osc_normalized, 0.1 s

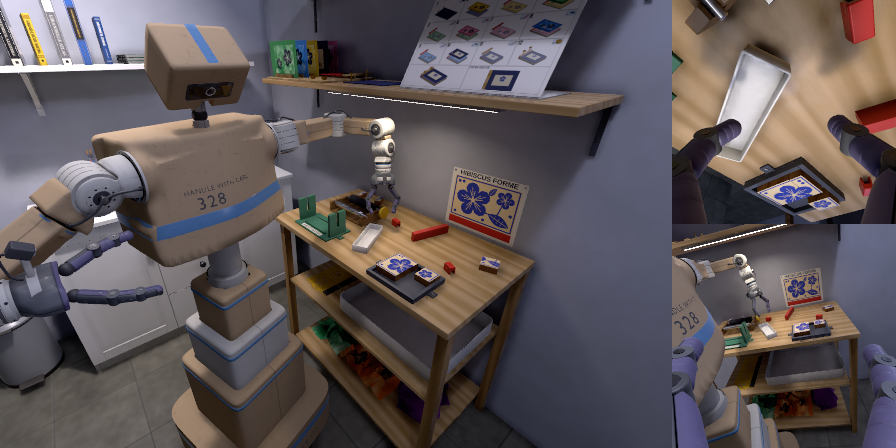R 263 -319 336, 20 98 -7, 95 -21 -24, 126, tips 0 -74 146, 0 74 147. L 275 533 103, 15 -19 -97, 77 63 0, 70, tips 0 44 146, 0 -43 146. Base. Camera 787 -484 634, -52 72 -46, 81 58 -1

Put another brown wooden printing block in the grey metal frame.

[0.000, 0.000, 0.000, 0.000, 0.000, 0.000, -1.00, 0.000, 0.000, 0.000, 0.000, 0.000, 0.000, -0.072, 0.115, 0.000, -0.005, -0.001, 0.113, -0.12, 0.000, 0.000, 0.000, 0.000, 0.000, 0.000, 0.000, 0.000, 0.000]
